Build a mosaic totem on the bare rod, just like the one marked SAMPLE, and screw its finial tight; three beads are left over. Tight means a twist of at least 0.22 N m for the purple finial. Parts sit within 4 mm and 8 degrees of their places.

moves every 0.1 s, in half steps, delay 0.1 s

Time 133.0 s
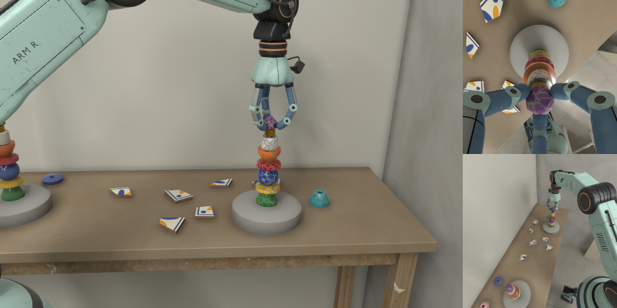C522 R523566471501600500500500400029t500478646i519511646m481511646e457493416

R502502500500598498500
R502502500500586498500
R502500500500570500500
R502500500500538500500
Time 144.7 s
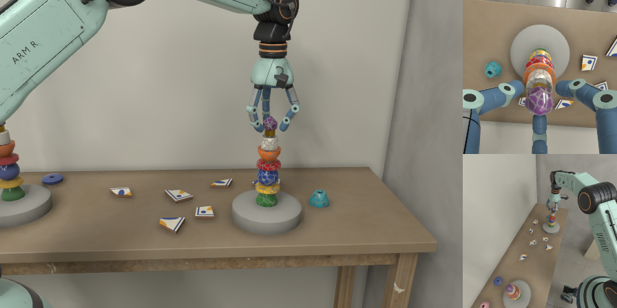C522 R523567471501600500402501519043t500470647i525515647m474515647e457493416

R500500500500400500500
R500500500500414500500
R500500500500432500500
R500500500500460500500
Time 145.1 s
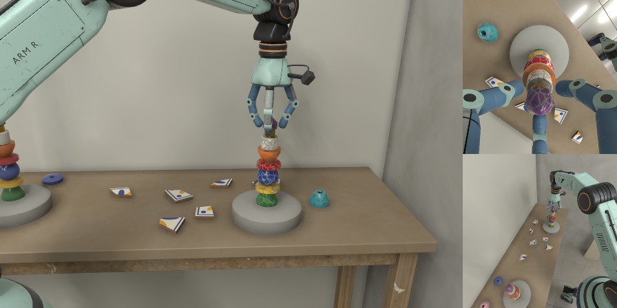C522 R523567471501600500410501456043t500470647i525515647m474515647e457493416

hold
hold
Rt500506500i496498500m504498500
R500500500500502500500
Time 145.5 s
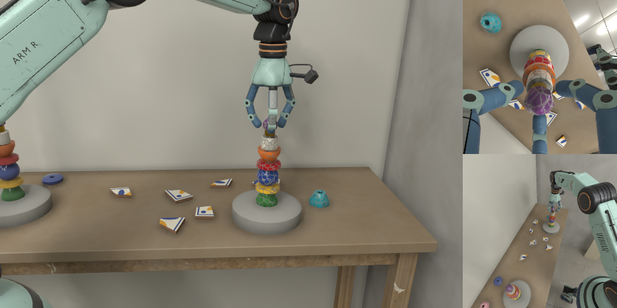C522 R523567471501600500413501451042t500471647i525514647m475514647e457493416

R500500500500508500500t500506500i496498500m504498500
R500500500500514500500t500506500i496497500m504498500
R500500500500530500500t500501500i496497500m504498500
R500500500500548500500i496497500m504498500
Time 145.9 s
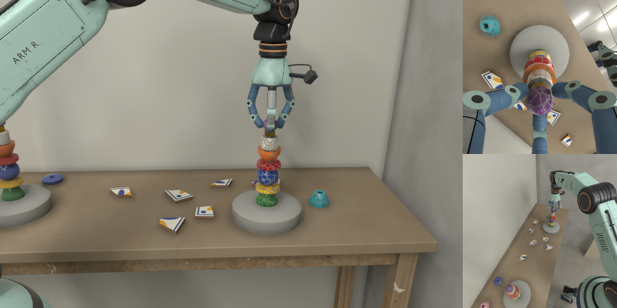C522 R523567471501600500407501462031t500476648i521511647m479512647e457493416

R500500500500572500500t500504498i497499499m502498499
R500500500500592500500t500509497i493498497m506495497
R500500500500600500500t500513495i488496494m510492494
R500500500500600500500t500513495i487495494m512491494
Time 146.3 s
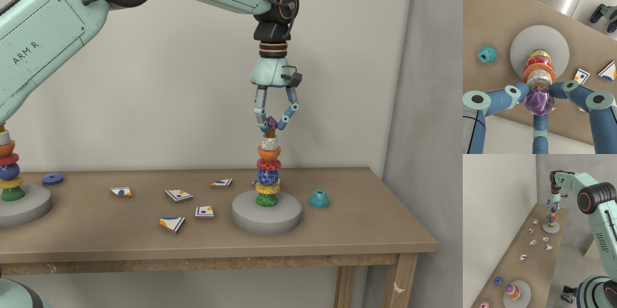C522 R523567471500600500403500525029t500478647i519510646m480512647e457493416

R498500500500602498500
R498500500500602498500t500511496
R500500500500602500500m511490494
R500500500500602500500
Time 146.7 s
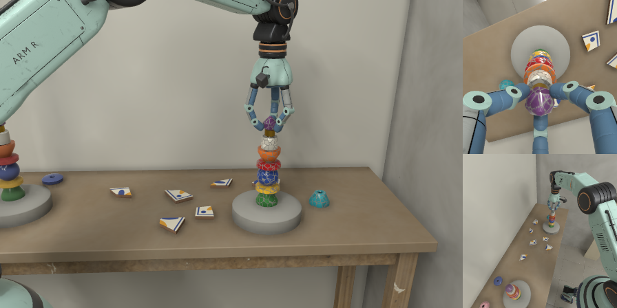C522 R523567471501600500449501586029t500478647i519511646m480512646e457493416

R500500500500602500500
R500500500502602500500
R500500500502600500500
R500500500500600500500
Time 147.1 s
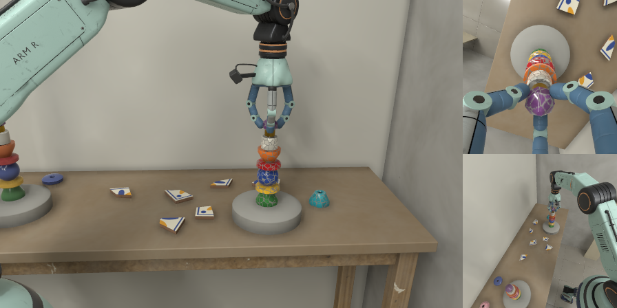C522 R523567471501600500524500597029t500478647i519511646m480512646e457493416

R500500500500600500500
R500500500500602500500
R500500500500602500500
R500500500500602500500
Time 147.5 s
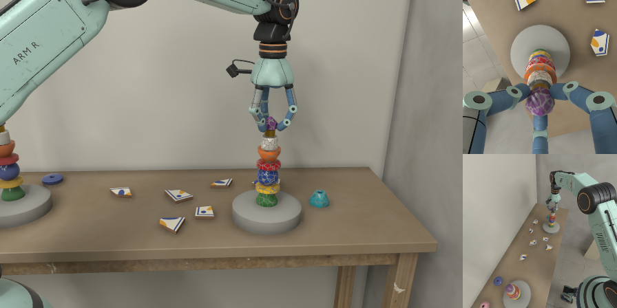C522 R523567471500600500585500553029t500478647i519511646m480512646e457493416

R500500498500600498500
R500500498500602498500
R500500498502602500500
R500500498502602500500m511489494
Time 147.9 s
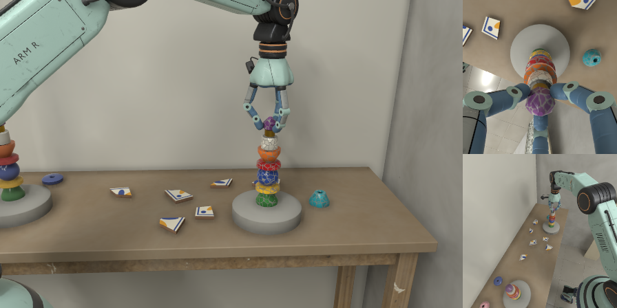C522 R523567471500600500598500478029t500478647i519511646m480513646e457493416

R500500498500602500500
R500500498500602500500
R500500498500600500500
R500500498500602500500
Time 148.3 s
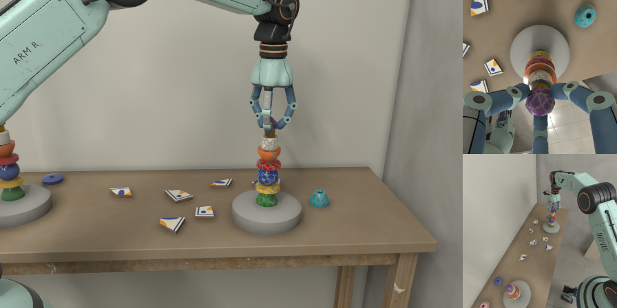C522 R523567471500600501555500417029t500478647i519511646m481512646e457493416

R498500499500602500500
R498500499500600498500i487496495m510488494
R498500499498602500500
R498500499500598500500
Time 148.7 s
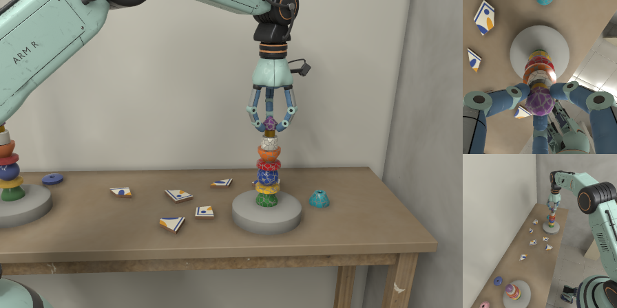C522 R523567471501600500481500402029t500478647i519511646m480512646e457493416

R498500499500586500500
R498500499500568500500
R498500500500540500500
hold
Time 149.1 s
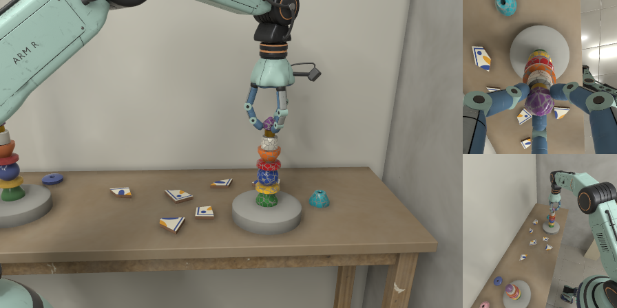C522 R523567471501600500435501424029t500478647i518511646m480511646e457493416

hold
R498500500498496500500t500508497i491496497m508492496
R498500500498490500500t500503499i497499499m503497499
R496500501500472500500t500499500i501500500m499501500
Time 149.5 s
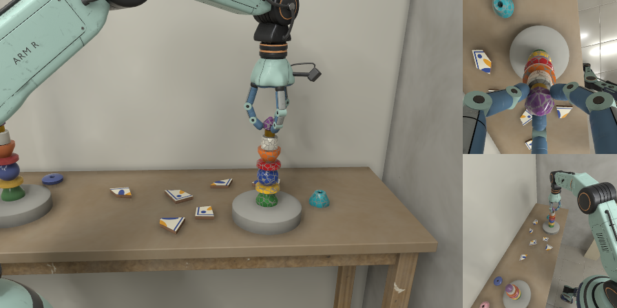C522 R523567471501600500437500422029t500477647i519512647m479511647e457493416

R496500501500452500500t500497500i503501500m498502500
R498500500500428500500t500495500i504502500m496503500
R498500500500408500500t500493499i506503499m495504500
R500500500500400500500t500495499i506502499m497502500
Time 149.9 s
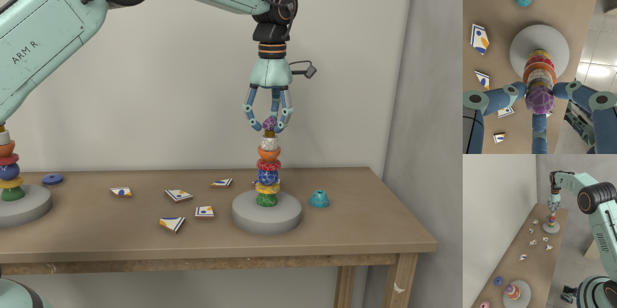C522 R523567471501600500484500401039t500472647i523514647m476513647e456492416

R500500500500398500500t500498499i503501500
R500500500498398500500
R500500500498400500500t500501500
R500500500500398500500
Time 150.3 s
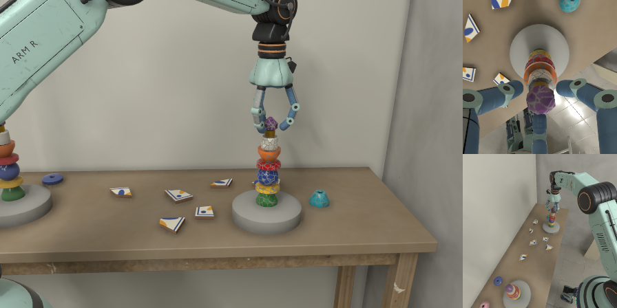C522 R523567471501600500558499418043t500470646i526515646m475514647e457492416

R500500500500398500500
R500500500500398500500
R500500500500398500500
R500500500500400500500
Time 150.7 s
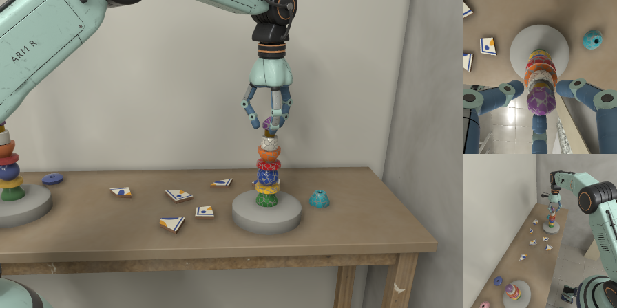C522 R523567471502600501599499483043t500470646i526515646m475514647e456492415

R500500500500398500500
R500500500498398500500
R500500500498398500500
R500500502500398500500
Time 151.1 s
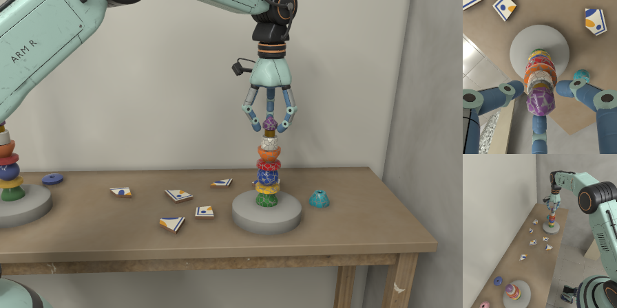C522 R523567471501600501582499557043t500470646i526515646m475514647e456492416

R500500500500400500500
R500500500500400500500
R500500500498398500500
R500500500498398500500
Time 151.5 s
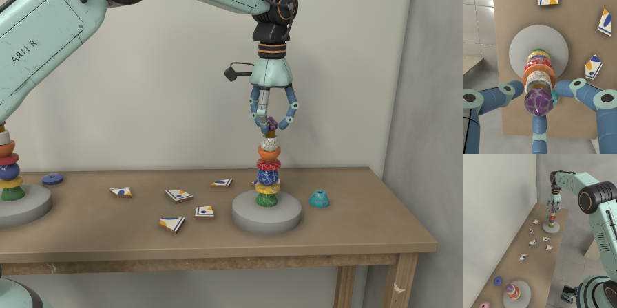C522 R523567471501600501519499598043t500470646i526515646m475514647e457492416

R500500500500398500500
R500500500500398500500
R500500500500398500500
R500500500500400500500
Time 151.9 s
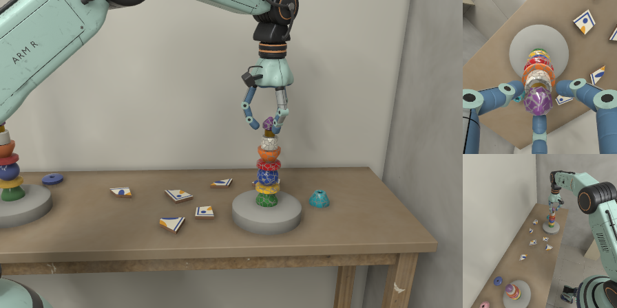C522 R523567471500600501444499583043t500470646i526515646m475514647e457493416

R500500500500398500500
R500500500500398498500
R500500500500398498500
R500500500498398500500
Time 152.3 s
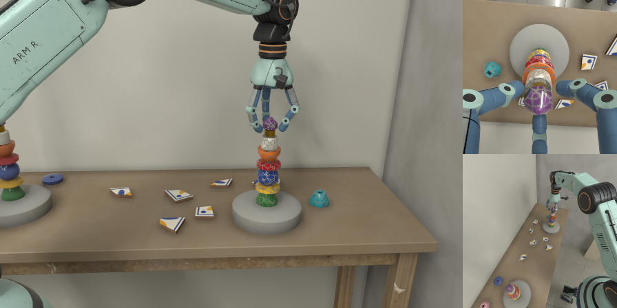C522 R523567471501600501402500520043t500470646i526515646m475514647e457492416

R500500500498400500500
R500500500500414500500
R500500500500432500500
R500500500500462500500
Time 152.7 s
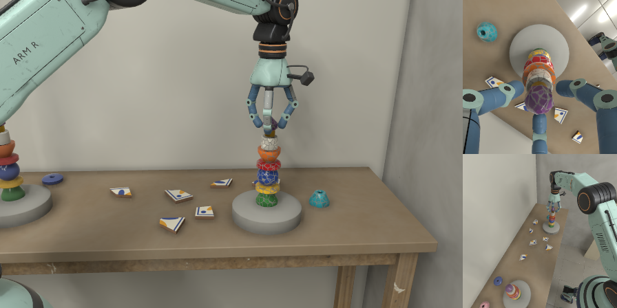C522 R523567471500600500410500456043t500470646i526515646m475514647e457493416

R500500500500488500500
R500500500500498500500
hold
Rt500504500i496498500m505498500
hold
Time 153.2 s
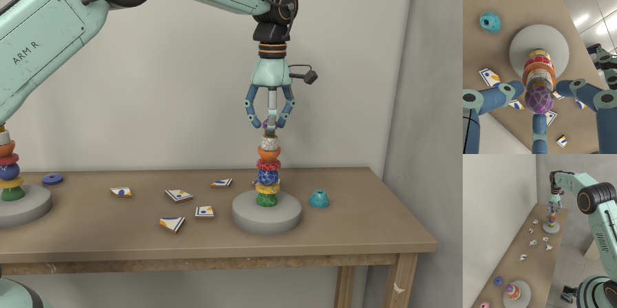C522 R523567471500600500413500451043t500471646i526515646m475514647e457493416

R500500500500504500500t500504500i496498500
R500500500500508500500t500504500i496498500m504497500
R500500500500514500500t500504500i496498500m504497500
R500500500500530500500t500499500i496497500m504497500
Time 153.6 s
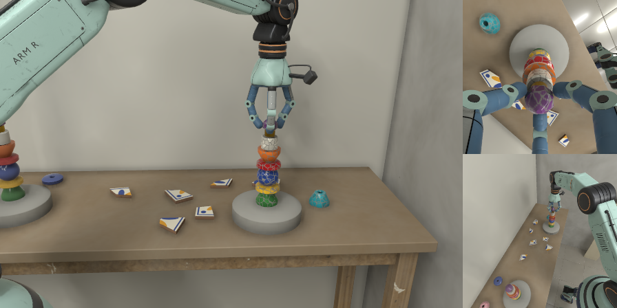C522 R523567471500600500411500455033t500475647i521512647m480512647e457493416

R500500500500548500500t500501500i499499500m501500500
R500500500500572500500t500505498i495497497m505497497
R500500500500590498500t500510496i490496495m509493495
R500500500500598498500t500512495i487494494m512491493
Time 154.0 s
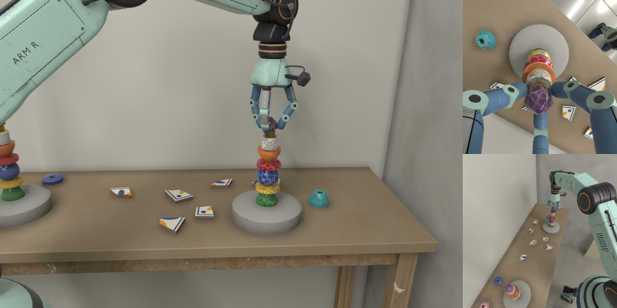C522 R523567471500600500400500498030t500475647i520511646m482512647e457493416

R500498500502602500500t500511496m511491494
R500498498502600500500i489494495m511491494
R500498498500600500500
R500498500500602500500m511490494
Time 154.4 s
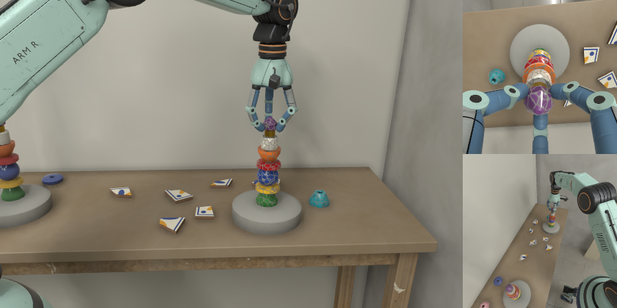C522 R523567471501600500426500568029t500476646i519511646m482511646e457493416

R500498498500602500500
R498498499500602500500
R498498499500600500500
R498498499500602500500
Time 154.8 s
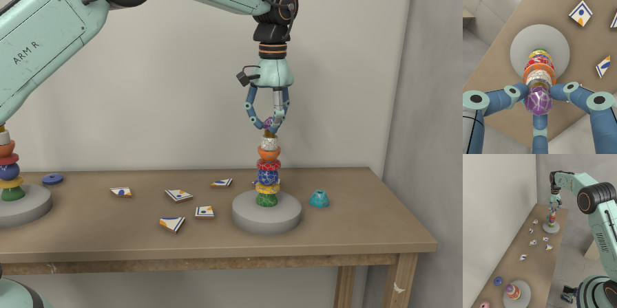C522 R523567471501600500495500600029t500477646i518511646m481511646e457493416

R498498499500602500500
R498498499500602500500
R498498499500602500500
R498498499500600500500
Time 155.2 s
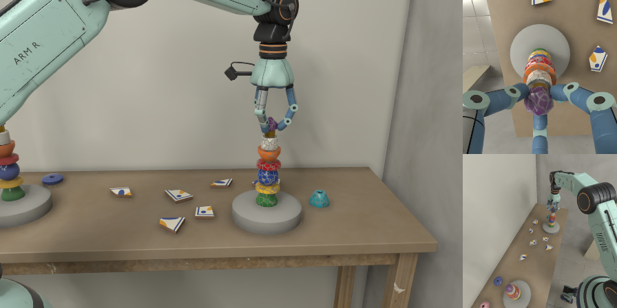C522 R523567471501600500566500575029t500477646i518512646m481511647e457493416

R496500499500600500500
R496498499500600500500
R496498499500602500500
R496500501500600500500
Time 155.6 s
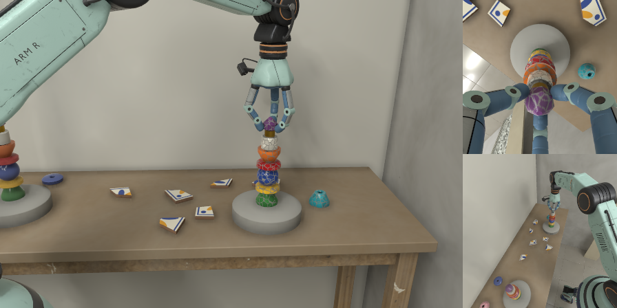C522 R523567471500600500600500507029t500477646i518512646m481512647e457493416

R496498501500600500500
R496498501500602500500
R496500501500602498500i491492495m511488493
R496500501500600498500
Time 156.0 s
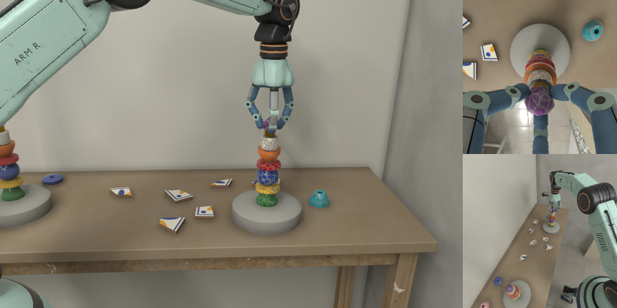C522 R523567471500600500576500435029t500477646i519512646m481512647e457493416

R496498501500600500500
R498498500502602500500
R499500502501600498500
R497498503500602500500
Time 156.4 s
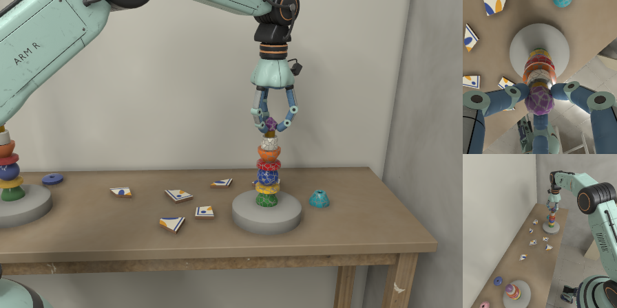C522 R523567471500600500510500400029t500477646i519512646m482512646e457493416

R499498502500600500500
R499498502500586500500i489494496m510488494
R499498502500568500500
R499498502500540500500
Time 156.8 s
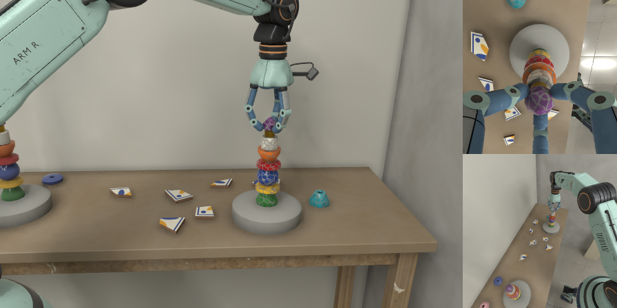C522 R523567471500600500444500417029t500477646i519511646m482511646e457493416

hold
hold
R499500502500496500500t500507497i492495496m508491495
R499500502500488500500t500502499i497498499m503497499
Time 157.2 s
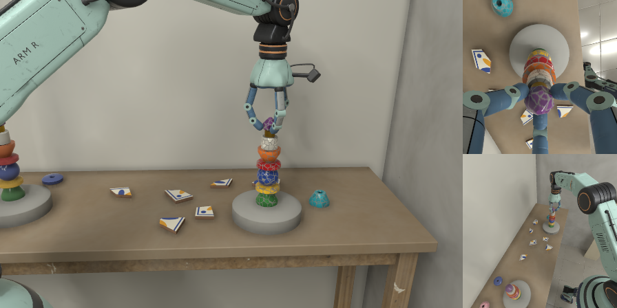C522 R523567471500600500435500424029t500477646i519512646m482511646e457493416

R499498502500472500500t500499500i501500500m499501500
R500498502500452500500t500497500i503501500m497502500
R500500502500426500500t500495500i505502500m496503500
R500500500500408500500t500495500i505502500m494504500
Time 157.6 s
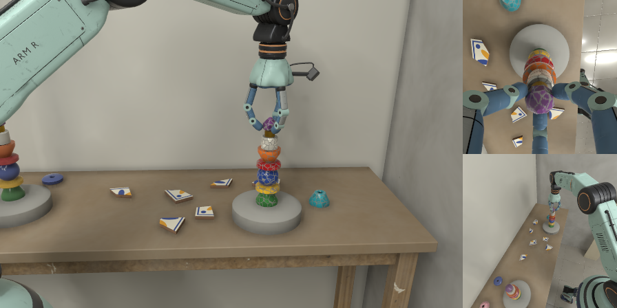C522 R523567471501600500459500409034t500474646i521514647m480512646e457493416

R500500500500400502500t500497500i504502500m495502500
R500500500500398502500i502501500m497501500
R502502500500400500500i501500500
R500500500500398500500
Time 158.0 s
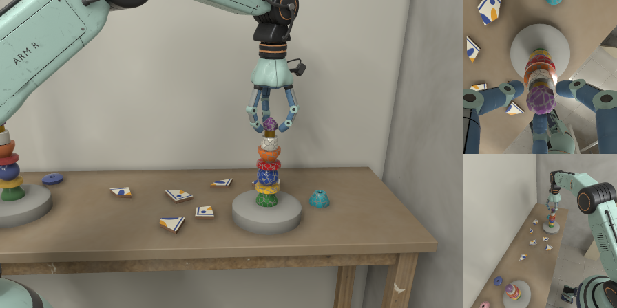C522 R523567471500600500532500405043t500471646i525515647m475515647e457493416

R500500500500398500500
R500500500500398502500
R500500500500400502500
R500500500500398500500
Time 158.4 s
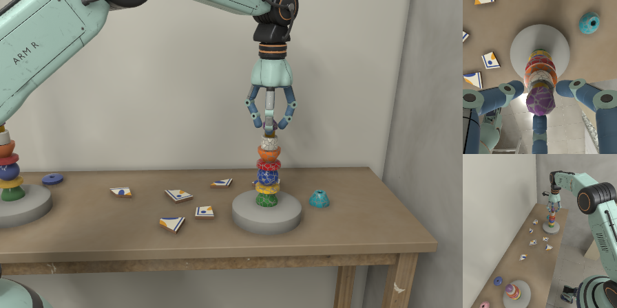C522 R523567471500600500589500455043t500471646i526515647m475515647e457493416

R500500500500396500500
R500500500500398500500
R500500500500400500500
R500500500500398502500
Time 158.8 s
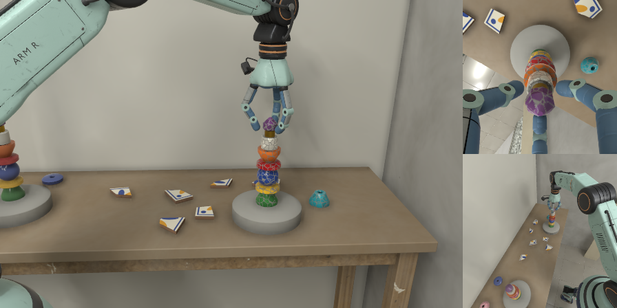C522 R523567471501600500595499531043t500471646i526515647m475515647e457493416

R500500500500398502500
R500500500500400500500
R500500500500398500500
R500500500500398500500
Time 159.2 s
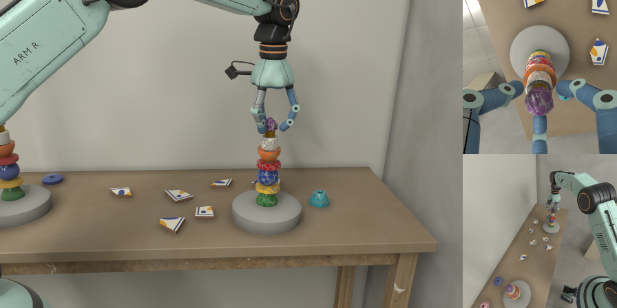C522 R523567471500600500546500589043t500471646i526515647m475515647e457493416

R500500500500398500500
R500500500500400500500
R500500500500400500500
R500500500500398500500
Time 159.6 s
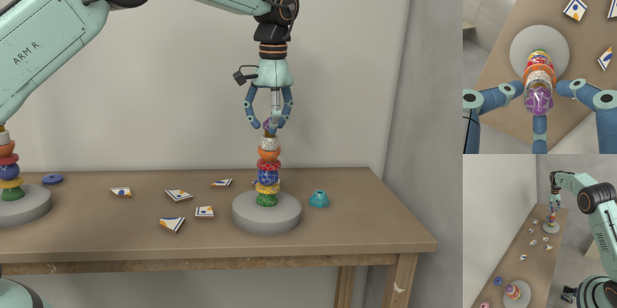C522 R523567471500600500470500595043t500471646i526515647m475515647e457493416

R500500500500398500500
R500500500500398500500
R500500500500398500500
R500500500500400500500
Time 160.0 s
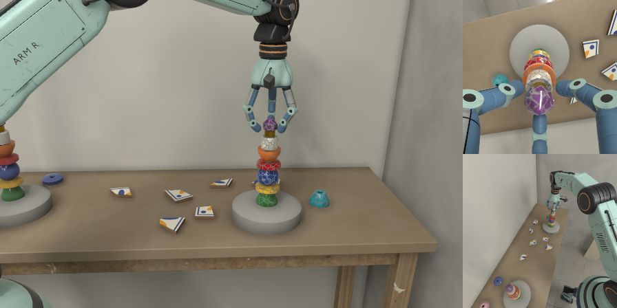C522 R523567471500600500411500546043t500471646i526515647m475515647e457493416

R500500500500400500500
R500500500500400500500
R500500500500414500500
R500500500500432500500
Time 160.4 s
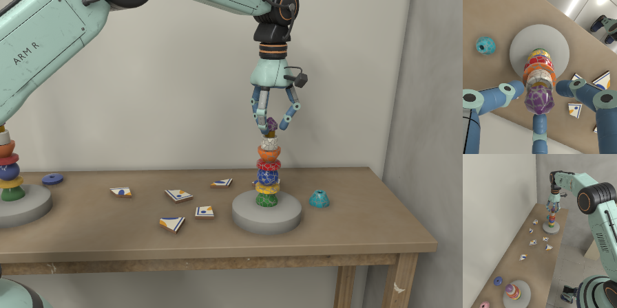C522 R523567471500600500404500474043t500471646i526515647m475515647e457493416

R500500500500460500500
hold
hold
hold
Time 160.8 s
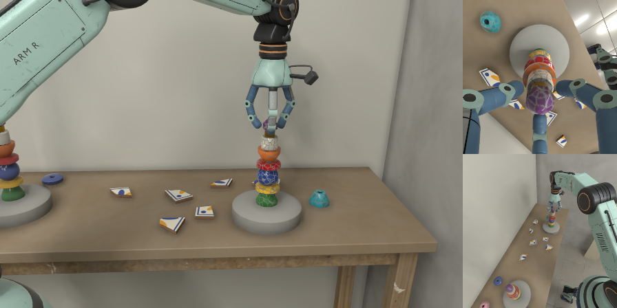C522 R523567471500600500413500451043t500471646i526515647m475515647e457493416

Rt500505500i496497500m504498500
R500500500500504500500
R500500500500508500500t500505500i495497500m504498500
R500500500500514500500t500505500i495498500m504498500
R500500500500530500500t500505500i495498500m504498500
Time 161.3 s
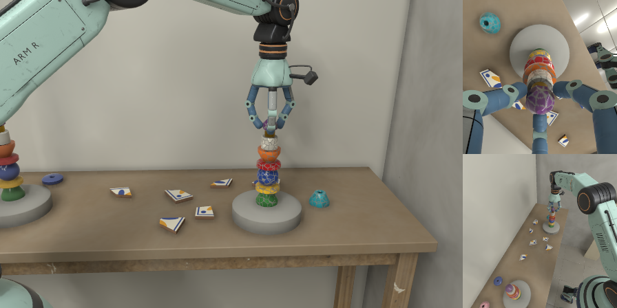C522 R523567471500600500411500454034t500475647i522512647m478513647e457493416

R500500500500548500500t500499500i499500500m504497500
R500500500500572500500t500502499i497499499m501499499
R498500500500592500500t500507497i491495496m507495497
R500500500500600498500t500513495i485492493m512492494
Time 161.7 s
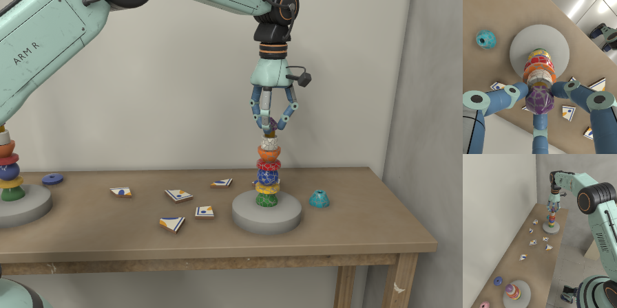C522 R523567471500600500400500498031t500476647i521511647m481512647e457493416

R500500500500600498500t500517493i481490490m517489491
R500500500500600500500
R500500500500600500500
R498500500500600500500
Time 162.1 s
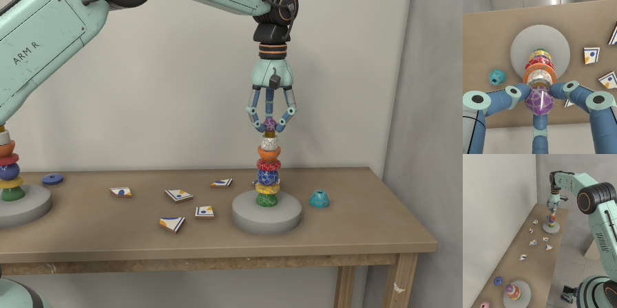C522 R523567471501600500426501567028t500478646i519511646m482511646e457493416

R498500500500602500500
R498500500500602500500
R498500500500602500500
R498500500500600500500
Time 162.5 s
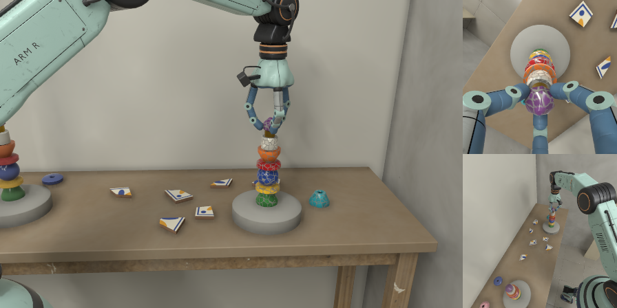C522 R523567471500600500495500600028t500478646i519511646m481511646e457493416

R498500500500600500500
R498500500500602500500
R498500500500602500500
R498500500500602500500
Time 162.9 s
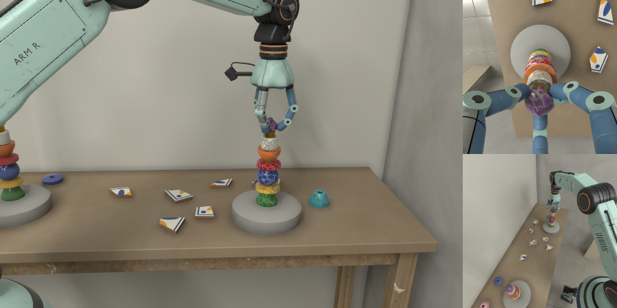C522 R523567471500600500566500575028t500478646i519511646m481512646e457493416

R498500500500602500500t500514494i483489491m516488491
R498500500500600500500
R498500500500600498500
R498500500500602498500
